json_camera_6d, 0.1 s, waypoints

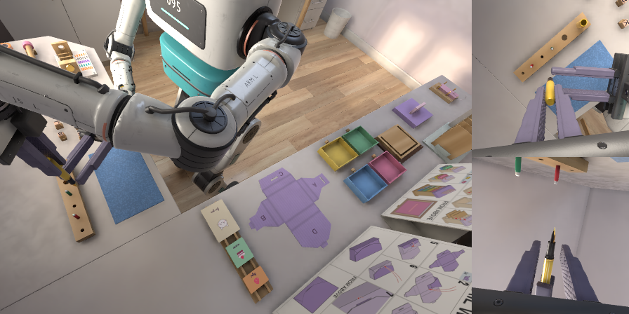R -375 43 517, -20 79 -58, 97 25 2, 32. L -365 17 452, -15 52 84, -2 -85 52, 14. Base. Camera 661, 16 -52 -84
{"right": {"position": [-0.375, 0.043, 0.517], "rotation": [-0.161, 0.561, 0.812, 0.967, 0.252, 0.017], "gripper": 0.032}, "left": {"position": [-0.365, 0.017, 0.452], "rotation": [-0.988, -0.059, -0.141, -0.023, -0.854, 0.520], "gripper": 0.014}, "base": [0.000, 0.000, 0.000]}

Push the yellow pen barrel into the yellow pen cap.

{"right": {"position": [-0.372, 0.032, 0.526], "rotation": [-0.160, 0.563, 0.811, 0.968, 0.249, 0.018], "gripper": 0.032}, "left": {"position": [-0.366, 0.017, 0.452], "rotation": [-0.987, -0.033, -0.157, -0.053, -0.855, 0.515], "gripper": 0.010}, "base": [0.000, 0.000, -0.001]}
